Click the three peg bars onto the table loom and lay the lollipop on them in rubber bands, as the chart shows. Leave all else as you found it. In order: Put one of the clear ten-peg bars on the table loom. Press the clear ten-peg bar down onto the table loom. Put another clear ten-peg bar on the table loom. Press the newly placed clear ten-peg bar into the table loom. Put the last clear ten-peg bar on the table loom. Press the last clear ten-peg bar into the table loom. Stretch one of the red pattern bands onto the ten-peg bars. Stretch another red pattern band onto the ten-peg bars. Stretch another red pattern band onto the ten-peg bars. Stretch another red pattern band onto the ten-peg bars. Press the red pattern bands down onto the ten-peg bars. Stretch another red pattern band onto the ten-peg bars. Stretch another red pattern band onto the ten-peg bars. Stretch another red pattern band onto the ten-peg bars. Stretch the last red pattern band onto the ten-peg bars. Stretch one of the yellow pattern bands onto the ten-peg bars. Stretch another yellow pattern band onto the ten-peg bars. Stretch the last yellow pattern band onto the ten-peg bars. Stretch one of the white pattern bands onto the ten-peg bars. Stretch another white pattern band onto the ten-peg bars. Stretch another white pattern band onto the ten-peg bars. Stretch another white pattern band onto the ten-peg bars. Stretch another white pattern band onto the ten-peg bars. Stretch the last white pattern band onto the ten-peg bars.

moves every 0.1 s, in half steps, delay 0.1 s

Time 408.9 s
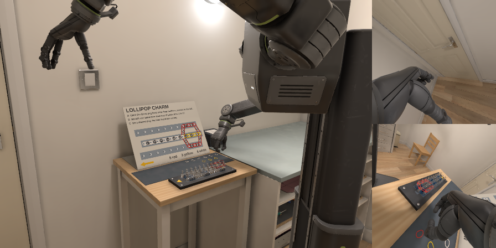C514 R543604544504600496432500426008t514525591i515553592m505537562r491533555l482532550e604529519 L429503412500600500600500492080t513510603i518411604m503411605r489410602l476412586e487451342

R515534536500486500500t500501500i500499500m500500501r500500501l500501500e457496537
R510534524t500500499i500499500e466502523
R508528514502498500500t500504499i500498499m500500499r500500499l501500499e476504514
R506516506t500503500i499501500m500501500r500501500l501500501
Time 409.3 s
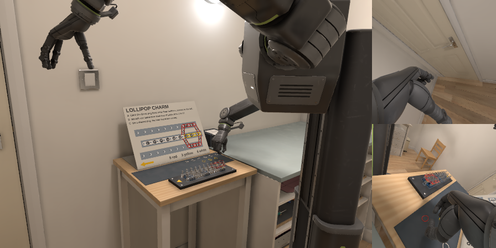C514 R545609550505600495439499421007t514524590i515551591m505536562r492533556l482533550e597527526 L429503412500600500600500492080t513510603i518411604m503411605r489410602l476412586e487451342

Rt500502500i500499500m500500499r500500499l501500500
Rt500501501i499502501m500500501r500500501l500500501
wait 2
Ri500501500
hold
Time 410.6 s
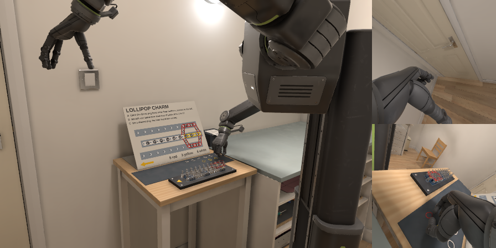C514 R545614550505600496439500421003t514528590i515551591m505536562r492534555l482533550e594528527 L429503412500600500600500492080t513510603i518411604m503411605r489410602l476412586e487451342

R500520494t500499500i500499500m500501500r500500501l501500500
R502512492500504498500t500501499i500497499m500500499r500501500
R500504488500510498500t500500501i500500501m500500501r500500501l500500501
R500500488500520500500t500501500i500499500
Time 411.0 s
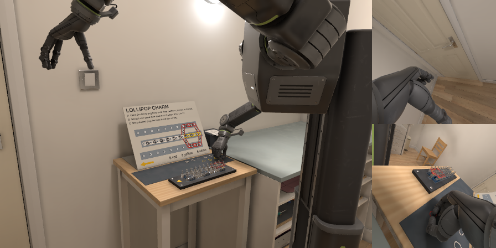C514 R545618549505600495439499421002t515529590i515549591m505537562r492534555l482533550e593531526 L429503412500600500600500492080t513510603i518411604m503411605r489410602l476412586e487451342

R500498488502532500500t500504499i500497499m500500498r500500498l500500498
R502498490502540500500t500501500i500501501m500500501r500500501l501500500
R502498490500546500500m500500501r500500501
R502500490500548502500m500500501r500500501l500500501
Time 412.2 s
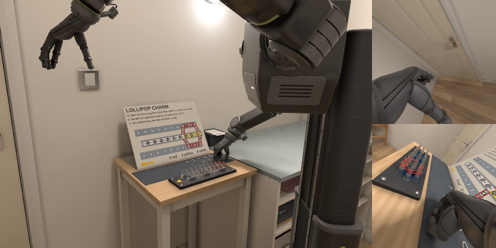C514 R544618546502600493402500480000t514530590i515548591m505536562r492534555l482533550e607531513 L429503412500600500600500492080t513510603i518411604m503411605r489410602l476412586e487451342

R496498496500540500500
R498498498502534500500
R500498498500526502500i499503501e512490496
R500492498500516502500
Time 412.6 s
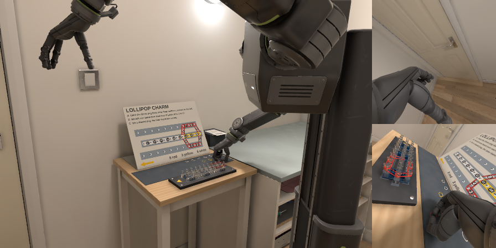C514 R543618545500600493400500505000t515530590i515548592m505536562r492534555l482533550e611530510 L429503412500600500600500492080t513510603i518411604m503411605r489410602l476412586e487451342

R504488496500510500500i499503501
R504482496i500501500e510488496
R504480496i500498499e510494492
R504484498
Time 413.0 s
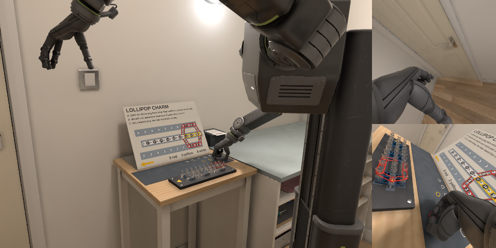C514 R543616545499600493401500513001t515530590i515551593m505536562r492534555l482533550e612528511 L429503412500600500600500492080t513510603i518411604m503411605r489410602l476412586e487451342

hold
hold
hold
hold
R502498498500494500500t500496500i500503500
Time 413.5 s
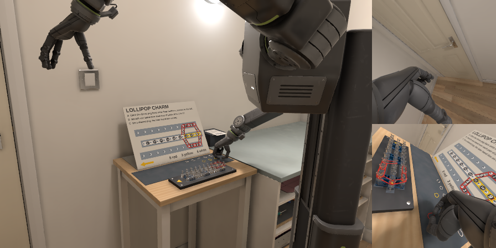C514 R544614545499600493401500513000t515530590i515549592m505536562r492534555l482533550e613527509 L429503412500600500600500492080t513510603i518411604m503411605r489410602l476412586e487451342

R502496498500488502500
R500494500500478502500
R500494502500468500500
R500494504500458500500
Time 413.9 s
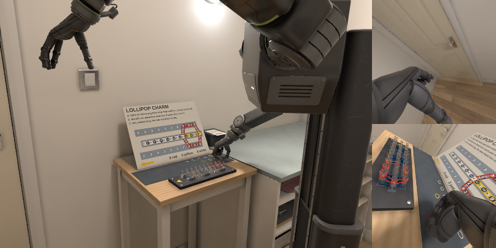C514 R544614545499600493400500507005t515527590i515552592m505536562r492534555l482533550e613528510 L429503412500600500600500492080t513510603i518411604m503411605r489410602l476412586e487451342

R500492504500452500500
R498492504500450500500
R500490504500450500500
R500490504500450500500
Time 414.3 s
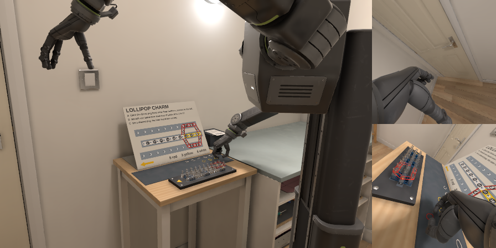C514 R543613546501600493402500482005t515526590i515552592m505536562r492534555l482533550e609529513 L429503412500600500600500492080t513510603i518411604m503411605r489410602l476412586e487451342

R500490504500450500500
R500492504500452500500
R498492502500454500500
R500492502500460500500
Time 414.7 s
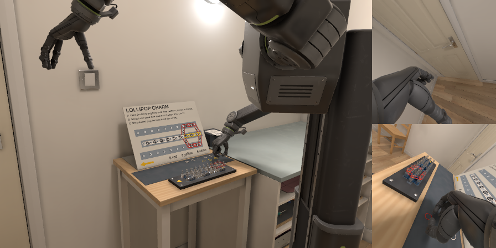C514 R543612547503600494409500458005t515526590i515552592m505536562r492534555l482533550e604529519 L429503412500600500600500492080t513510603i518411604m503411605r489410602l476412586e487451342

R500492502500468500500e476490526
R500494500500478500500
R502496500500486500500
R500498498500492500500
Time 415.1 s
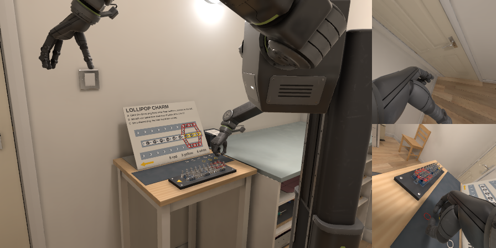C514 R543611548504600494422500438005t515526590i515552592m505536562r492534555l482533550e601527523 L429503412500600500600500492080t513510603i518411604m503411605r489410602l476412586e487451342

R502498498
hold
hold
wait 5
R502508498500504500500t500501500i500499499
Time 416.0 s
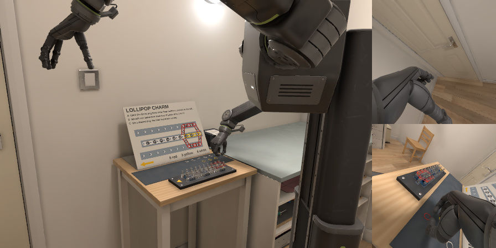C514 R543611548504600494424500435005t515526590i515552592m505536562r492534555l482533550e600527523 L429503412500600500600500492080t513510603i518411604m503411605r489410602l476412586e487451342

R502518496500508500500t500504499i500496498m500500499r500500499l500500499
R504526494502510500500t500503500i500498500m500500501r500500501l501500500
R504530494502510500500t500501500i500499500m500500501r499500500
R504526496t500503499i500498499m500500498r500500498l500501499
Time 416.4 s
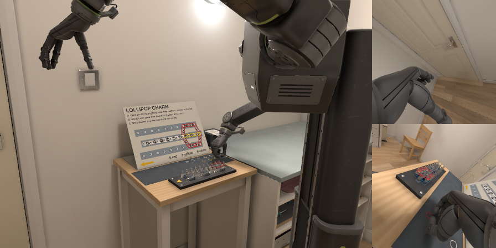C514 R543613547504600494422500438002t515529590i515550591m505536562r492534555l482533549e599529522 L429503412500600500600500492080t513510603i518411604m503411605r489410602l476412586e487451342

R502522498t500500501i500499501m500501500r500500499l500500501
Rt500499500i500499500l500500501
R502506498t500502499i500497499m500500499r500500499l500500499
Rt500501500i500499500m500500501r500500501l501500500
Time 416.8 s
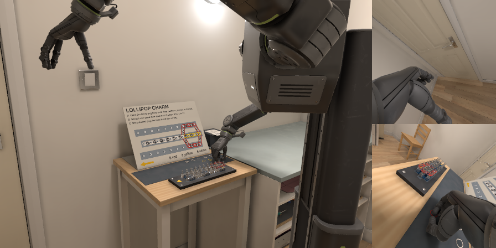C514 R543618547504600495420500440001t515529590i515549591m505537562r492534555l482533550e598531521 L429503412500600500600500492080t513510603i518411604m503411605r489410602l476412586e487451342

Rt500503499i500497499m500500499r500500499l500500499
Rt500499501i500501501m500500501r500500502l500500501
Rm500500501r500500501
Rt500503501i500496501
hold
Rt500504500
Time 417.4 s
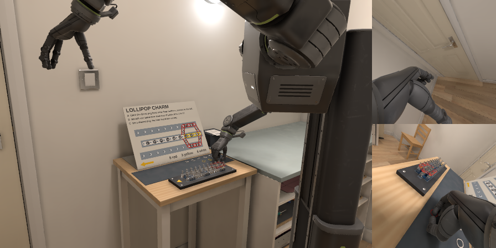C514 R543618547504600495420500440000t515531590i515548592m505537562r492534555l482533550e598531521 L429503412500600500600500492080t513510603i518411604m503411605r489410602l476412586e487451342

Rt500504500i501495499
Rt500504500i501495499
hold
Rt500505499
Rt500503499i500499499
Rt500504497i500496497m500500499
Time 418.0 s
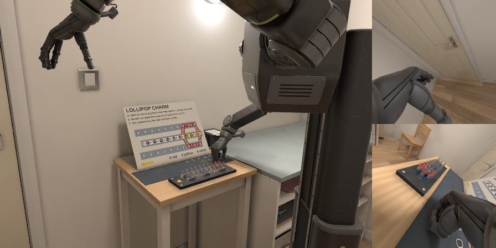C514 R543618547504600495420500440000t514535592i516543593m506537562r492534555l482533550e598531521 L429503412500600500600500492080t513510603i518411604m503411605r489410602l476412586e487451342

Rt501505497i501494496m500500497r500500498l501500498
Rt501505497
R500496498m500500497r500500497
R500490498m500500497l500500498
R498486496r500500498l500500498
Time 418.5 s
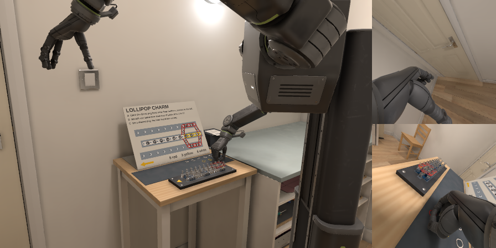C514 R543617547504600495420500440000t515535591i516543592m506537559r492534553l482533548e598531521 L429503412500600500600500492080t513510603i518411604m503411605r489410602l476412586e487451342

R496484494m500500497r500500498
R494486492r500500498l500500498
R492488490m500500498r500500498
R492492490m500501498r500501498l500501498
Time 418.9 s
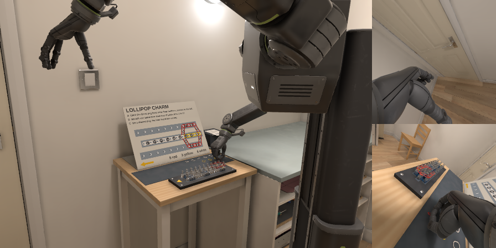C514 R542615546504600495420500440000t515535591i517543592m506537556r492533551l482533546e599530521 L429503412500600500600500492080t513510603i518411604m503411605r489410602l476412586e487451342

R492496490
R494500494
R498504496r500501499l500501499
R500504496
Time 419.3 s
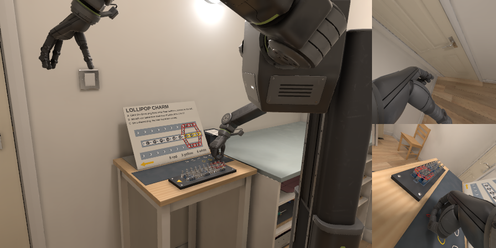C514 R541615545504600495420500440000t515535591i517543592m506538554r492534549l482534544e600530522 L429503412500600500600500492080t513510603i518411604m503411605r489410602l476412586e487451342

hold
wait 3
Rt500503497i500497497m500499502r500500501l500500501
Rt500500499i499501499m500499505l500500503
Rt500497499i499504499m500499507r500500504l500499503
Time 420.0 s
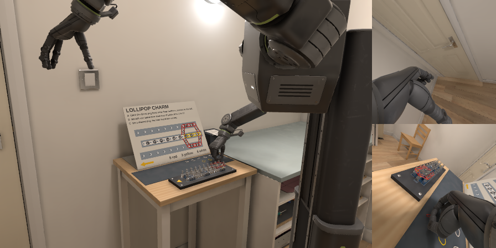C514 R541616545504600495420500440000t515535591i516543592m506538554r492535548l482535544e599530521 L429503412500600500600500492080t513510603i518411604m503411605r489410602l476412586e487451342

Ri499505500r500499504
Rt500497500m500500504l500499502
Ri500501500
Rr500500503l501499503
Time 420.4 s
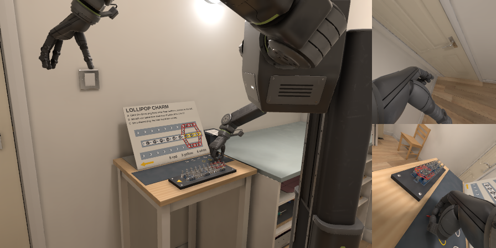C514 R541616545504600495420500440000t514532590i515547592m506536561r492534553l482534547e599530521 L429503412500600500600500492080t513510603i518411604m503411605r489410602l476412586e487451342

hold
hold
Rt500505500i500495500
hold
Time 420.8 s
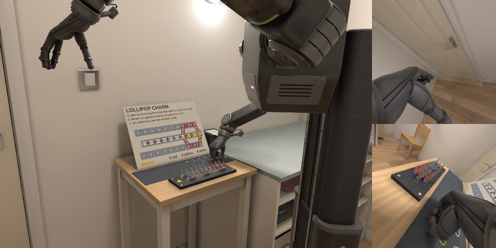C514 R541616545504600495420500440000t514531590i516547592m506536562r492534555l482533550e599530521 L429503412500600500600500492080t513510603i518411604m503411605r489410602l476412586e487451342

hold
Rt500504500i501495499
Rt500504500i501495498
Rt500505500
Rt500503498i500497497
Rt501505496i501493495m500500498r500500498l500500499
Rt501507495i502491494m500500497l500500498
R502494500r500500497
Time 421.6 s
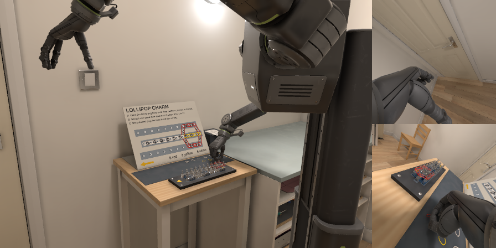C514 R541616545504600495420500440000t514536591i516544593m506536562r492534555l482533550e599530521 L429503412500600500600500492080t513510603i518411604m503411605r489410602l476412586e487451342

R502488500i502492495m500500497l501500498
R502480498m500500497r500500498l501500498
R500474498r500500498
R500472498m500500497r500500498l500500498
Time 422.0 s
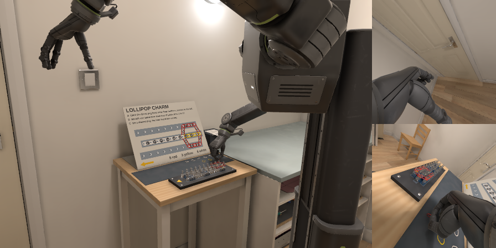C514 R541614545504600495420500440000t514535591i516544593m506537558r492534552l483533547e600530522 L429503412500600500600500492080t513510603i518411604m503411605r489410602l476412586e487451342

R502472498r500500498l500500498
R502478498m500500497r499500498
R502484498r499500498l500501498
Rr500500498
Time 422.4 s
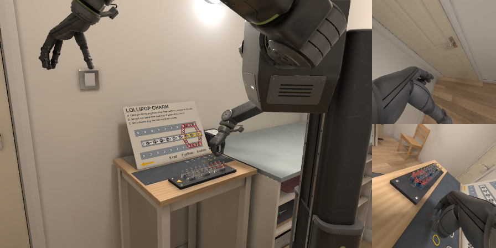C514 R541610545504600495420500440000t514535591i516544593m506537555r492534550l483533545e602527522 L429503412500600500600500492080t513510603i518411604m503411605r489410602l476412586e487451342

Rm500501499r500501498
Rl500501499
Rm500501499
R502498498r500501499
hold
Rr500501499
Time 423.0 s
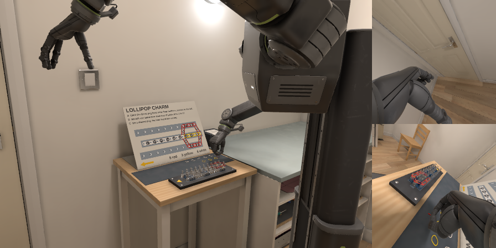C514 R541609545504600495420500440000t514535591i516544593m506538553r492535547l482535543e602527522 L429503412500600500600500492080t513510603i518411604m503411605r489410602l476412586e487451342

Rl500501500
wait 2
R500492494500496500500
R498486490500490500500
R496474480500480502500e502480514
R494464472500470502500
R489460462502460504500
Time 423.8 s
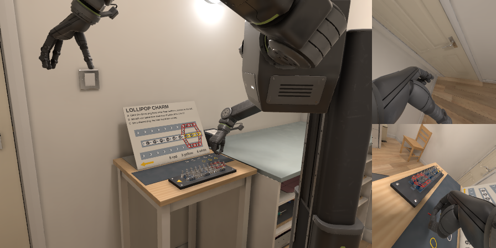C514 R540607544504600495423500436000t514535591i516544593m506538553r492536547l482535543e602525523 L429503412500600500600500492080t513510603i518411604m503411605r489410602l476412586e487451342

R487462452502454504500
R483474442500452504500
R481486434500452502500
R479494430500452502500
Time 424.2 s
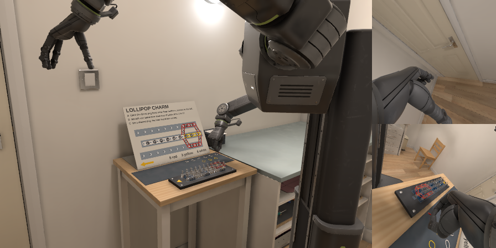C514 R538601537503600497441500419000t514535591i516544593m506538553r492536547l482535543e603521526 L429503412500600500600500492080t513510603i518411604m503411605r489410602l476412586e487451342

R479498426500452504500
R479498426500450504500
R479498426500450504500e466496525
R479498426500452504500
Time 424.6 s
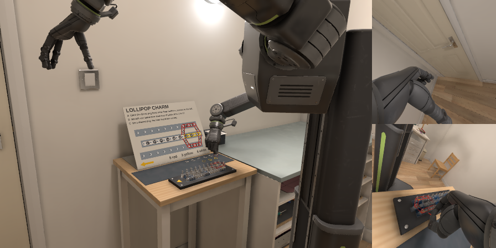C514 R534601525503600499466500406000t514535591i516544593m506538553r492536547l482535543e599521528 L429503412500600500600500492080t513510603i518411604m503411605r489410602l476412586e487451342

R481500428500454504500
R481500434500458504500
R485500444500462502500
R489506456500470502500
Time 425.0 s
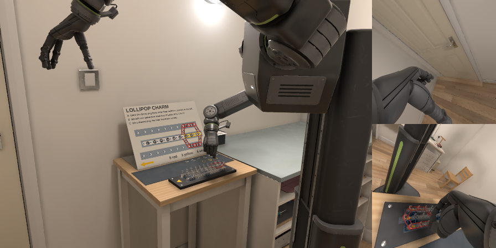C514 R530601514501600500492500400000t514535591i516544593m506538553r492536547l482535543e593521532 L429503412500600500600500492080t513510603i518411604m503411605r489410602l476412586e487451342

R491512468500478502500
R496522480
R498524490500494500500
R500520498
